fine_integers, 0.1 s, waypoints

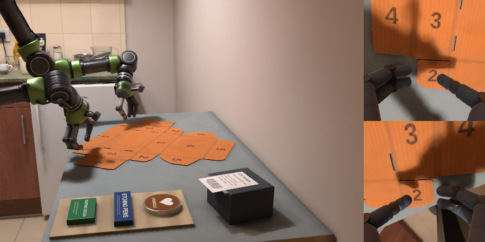R 395 -104 26, 6 12 -99, -47 -87 -14, 40, tips 0 -29 129, 12 28 130, -12 28 130. L 554 193 31, 11 -13 -98, -49 -87 7, 40, tips 0 29 130, 12 -28 130, -12 -28 130. Base. Camera 523 -1341 444, 15 95 -27, 99 -16 0
39473,-10378,2558,-29150,7353,-495,3952,0,-2906,12934,1152,2756,13026,-1152,2756,13026,55380,19292,3118,29348,-7547,2129,4010,0,2913,12960,1152,-2807,13039,-1151,-2807,13039,0,0,0

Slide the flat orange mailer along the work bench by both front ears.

39468,-10161,772,-29181,7317,-498,3996,0,-2928,12942,1151,2785,13024,-1152,2785,13024,55202,19207,847,29231,-7396,288,4038,0,2915,12969,1151,-2836,13049,-1152,-2835,13049,0,-19,1
